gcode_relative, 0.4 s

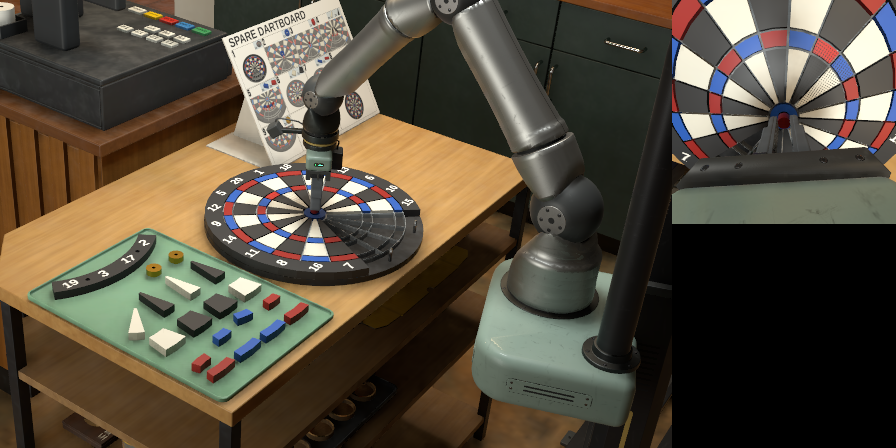R 505 -190 57, 0 0 -100, 26 -96 0, 16. Base. Camera 75 1518 1029, 19 -84 -50, -96 -26 7

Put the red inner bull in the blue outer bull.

G91 G1 X0.2 Y-0.1 Z-10.2 A0.0 B0.0 C0.0 S0.4
